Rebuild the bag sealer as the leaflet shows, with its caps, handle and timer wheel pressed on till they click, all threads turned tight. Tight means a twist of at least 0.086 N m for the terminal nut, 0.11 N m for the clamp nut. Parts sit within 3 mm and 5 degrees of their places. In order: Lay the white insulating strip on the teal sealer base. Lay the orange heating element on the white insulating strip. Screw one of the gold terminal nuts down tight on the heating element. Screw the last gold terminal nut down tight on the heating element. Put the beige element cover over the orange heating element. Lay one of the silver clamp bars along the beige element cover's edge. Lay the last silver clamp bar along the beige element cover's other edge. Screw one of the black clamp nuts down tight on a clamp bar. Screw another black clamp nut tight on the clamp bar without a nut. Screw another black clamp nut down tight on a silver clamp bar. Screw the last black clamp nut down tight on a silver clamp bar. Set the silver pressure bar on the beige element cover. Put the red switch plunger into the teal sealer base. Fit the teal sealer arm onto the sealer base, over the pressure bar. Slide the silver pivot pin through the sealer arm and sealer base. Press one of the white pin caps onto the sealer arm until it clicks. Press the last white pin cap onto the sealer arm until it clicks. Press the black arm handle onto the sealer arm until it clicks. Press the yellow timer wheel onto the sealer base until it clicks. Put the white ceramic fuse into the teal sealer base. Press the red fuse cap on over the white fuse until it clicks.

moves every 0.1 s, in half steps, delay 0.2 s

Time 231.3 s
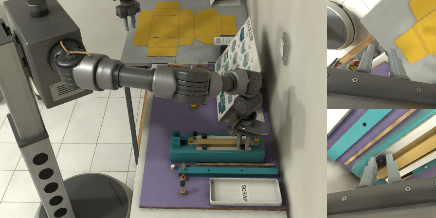C540 R559769511500600500416500555019e511673482 L444746698500600500581500558028e394641707

R500498500499626498500
R500498500500628500500e500510497
R502498499500628500500e503502500
R502498499498626501500e502496506
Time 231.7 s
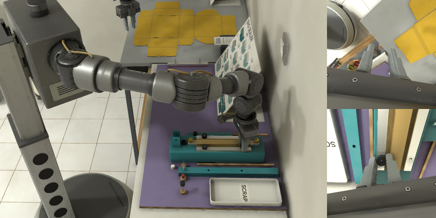C540 R558769511500600500489500599019e510678481 L444746698500600500581500558028e394641707

R502498499498626501500
R502498499498626501500e500500503
R502500499499628498500e503496500
R500500497497626500500e501494504
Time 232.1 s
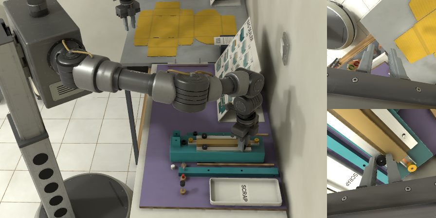C540 R559769511500600501571500570019e510678481 L444746698500600500581500558028e394641707

R500500497498626501500
R500498497500626500500e500500497
R499498498500626500500e502498499
R499498498500626500500e499498498
